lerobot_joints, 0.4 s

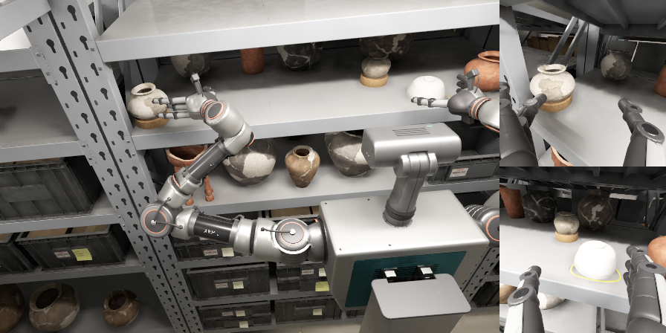R joints 138 65 -67 131 -99 86 -39, 408 -243 1618, 97 16 -18, 19 -97 17, 126, tips 0 -75 145, 23 73 147, 0 74 147, -23 73 147. L joints 103 78 -46 135 46 -106 147, 440 528 1668, 85 51 -11, 52 -86 0, 112, tips 0 66 145, 23 -102 129, 0 -64 147, -23 -102 129. Torso joints 874. Base. Camera -476 343 2118, 77 1 -63, -5 -100 -8
{"right_j1.pos": 138.4, "right_j2.pos": 65.5, "right_j3.pos": -66.7, "right_j4.pos": 130.9, "right_j5.pos": -98.6, "right_j6.pos": 85.9, "right_j7.pos": -39.0, "right_grip.pos": 100, "right_thumb_x.pos": 0.0, "right_thumb_y.pos": -75.4, "right_thumb_z.pos": 144.9, "right_index_x.pos": 23.0, "right_index_y.pos": 73.5, "right_index_z.pos": 146.9, "right_middle_x.pos": 0.0, "right_middle_y.pos": 74.0, "right_middle_z.pos": 146.6, "right_ring_x.pos": -23.0, "right_ring_y.pos": 73.2, "right_ring_z.pos": 147.0, "left_j1.pos": 103.0, "left_j2.pos": 77.7, "left_j3.pos": -45.9, "left_j4.pos": 134.8, "left_j5.pos": 45.6, "left_j6.pos": -106.1, "left_j7.pos": 146.6, "left_grip.pos": 89, "left_thumb_x.pos": 0.0, "left_thumb_y.pos": 65.7, "left_thumb_z.pos": 145.2, "left_index_x.pos": 23.0, "left_index_y.pos": -102.5, "left_index_z.pos": 129.0, "left_middle_x.pos": 0.0, "left_middle_y.pos": -64.0, "left_middle_z.pos": 146.6, "left_ring_x.pos": -23.0, "left_ring_y.pos": -102.5, "left_ring_z.pos": 129.0, "t1.pos": 874.2, "forward.pos": 0.0, "left.pos": 0.0, "turn_left.pos": 0.0}

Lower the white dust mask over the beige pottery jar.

{"right_j1.pos": 136.0, "right_j2.pos": 75.7, "right_j3.pos": -66.0, "right_j4.pos": 132.3, "right_j5.pos": -95.6, "right_j6.pos": 80.6, "right_j7.pos": -47.7, "right_grip.pos": 100, "right_thumb_x.pos": 0.0, "right_thumb_y.pos": -75.6, "right_thumb_z.pos": 144.8, "right_index_x.pos": 23.0, "right_index_y.pos": 73.0, "right_index_z.pos": 147.1, "right_middle_x.pos": 0.0, "right_middle_y.pos": 73.7, "right_middle_z.pos": 146.8, "right_ring_x.pos": -23.0, "right_ring_y.pos": 73.2, "right_ring_z.pos": 147.0, "left_j1.pos": 104.2, "left_j2.pos": 78.8, "left_j3.pos": -42.8, "left_j4.pos": 137.3, "left_j5.pos": 53.0, "left_j6.pos": -104.9, "left_j7.pos": 146.9, "left_grip.pos": 89, "left_thumb_x.pos": 0.0, "left_thumb_y.pos": 65.6, "left_thumb_z.pos": 145.3, "left_index_x.pos": 23.0, "left_index_y.pos": -102.0, "left_index_z.pos": 129.4, "left_middle_x.pos": 0.0, "left_middle_y.pos": -64.1, "left_middle_z.pos": 146.4, "left_ring_x.pos": -23.0, "left_ring_y.pos": -102.0, "left_ring_z.pos": 129.4, "t1.pos": 873.5, "forward.pos": -0.1, "left.pos": 0.1, "turn_left.pos": 0.0}
